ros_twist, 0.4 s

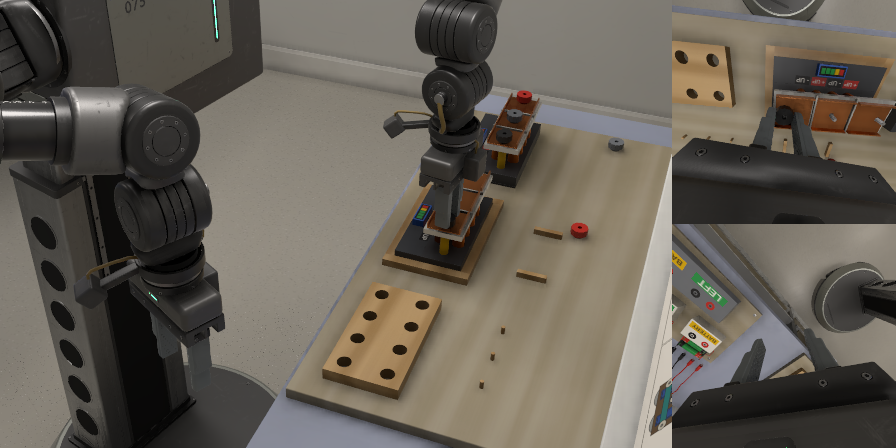R 441 -325 191, 0 0 -100, -97 23 0, 55. L 473 173 112, 0 0 -100, -13 99 0, 23. Base. Camera 1039 -835 949, -49 64 -60, 80 60 -1

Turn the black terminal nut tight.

right_twist: {linear: {x: 0.000, y: 0.000, z: 0.000}, angular: {x: 0.00, y: 0.00, z: 0.00}}
right_gripper: {position: 0.055}
left_twist: {linear: {x: 0.001, y: -0.002, z: 0.000}, angular: {x: 0.00, y: 0.00, z: -2.00}}
left_gripper: {position: 0.017}
cmd_vel: {linear: {x: 0.000, y: 0.000}, angular: {z: 0.000}}
